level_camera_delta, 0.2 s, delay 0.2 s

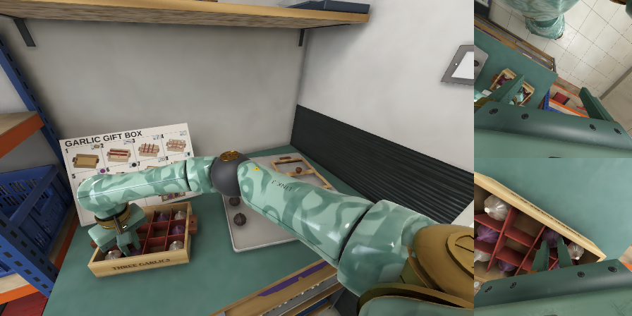R -293 480 297, 0 100 0, -58 0 -81, 17. L -260 117 -23, 0 100 0, -76 0 -65, 110. Base. Head -40 32. Camera 534, 0 53 85, 100 0 0

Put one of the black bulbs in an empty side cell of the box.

R505483500500499500500 B500500500
